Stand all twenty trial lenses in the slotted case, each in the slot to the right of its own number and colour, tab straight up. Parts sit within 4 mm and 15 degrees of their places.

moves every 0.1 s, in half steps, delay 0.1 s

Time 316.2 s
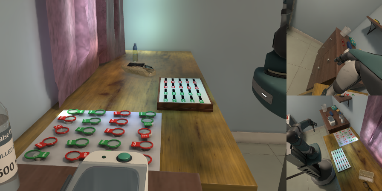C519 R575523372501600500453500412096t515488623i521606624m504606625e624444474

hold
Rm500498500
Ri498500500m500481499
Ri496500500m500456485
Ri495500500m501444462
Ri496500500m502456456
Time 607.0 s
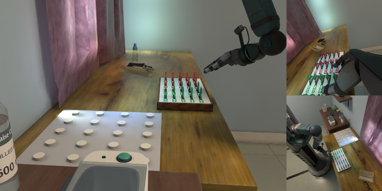C519 R559557487415551514525515596050t515503625i515591626m506544574e574447480

R512502516506510511500t500489498i500510498
R506500507
hold
hold
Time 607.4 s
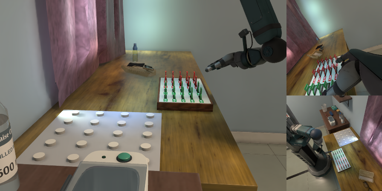C519 R561556490413544521530513595072t515488623i515606624m506544574e577454484

hold
hold
hold
hold
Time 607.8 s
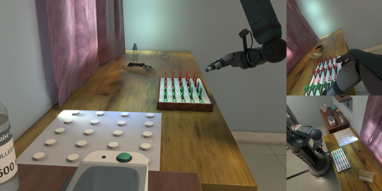C519 R561556491413544521530513595073t515488623i515606624m506544574e577454484

hold
hold
hold
hold
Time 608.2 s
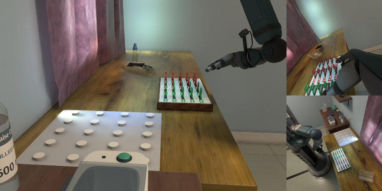C519 R561556490413544521530513595073t515488623i515606624m506544574e577454484

done
